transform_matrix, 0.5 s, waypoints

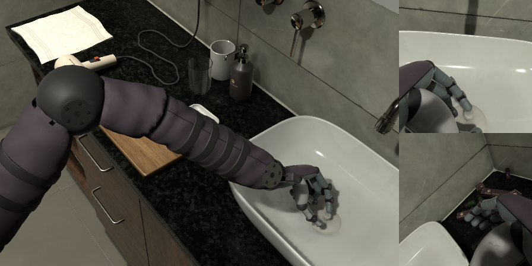R 596 -257 260, 56 63 -53, 60 -76 -27, 114, tips 15 -24 137, 21 109 141, 4 109 141, -13 110 136, -28 111 118. L 719 -13 64, 18 -64 -75, -97 -26 -1, 13, tips 15 -20 140, 16 -62 140, 7 -35 80, -9 -32 70, -22 -32 62. Camera 165 -302 894, 42 55 -72, 80 -60 0
right matrix: 0.570 0.599 0.562 0.596 0.169 -0.755 0.633 -0.257 0.804 -0.267 -0.532 0.260; gripper: 0.114; thumb: 0.015 -0.024 0.137; index: 0.021 0.109 0.141; middle: 0.004 0.109 0.141; ring: -0.013 0.110 0.136; little: -0.028 0.111 0.118
left matrix: 0.186 -0.966 0.177 0.719 -0.728 -0.257 -0.636 -0.013 0.660 -0.010 -0.751 0.064; gripper: 0.013; thumb: 0.015 -0.020 0.140; index: 0.016 -0.062 0.140; middle: 0.007 -0.035 0.080; ring: -0.009 -0.032 0.070; little: -0.022 -0.032 0.062

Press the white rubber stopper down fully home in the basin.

right matrix: 0.570 0.599 0.563 0.597 0.168 -0.755 0.633 -0.257 0.804 -0.266 -0.531 0.260
left matrix: 0.190 -0.967 0.169 0.717 -0.730 -0.254 -0.635 -0.013 0.657 -0.002 -0.754 0.051; gripper: 0.015; index: 0.014 -0.066 0.141; little: -0.022 -0.032 0.063
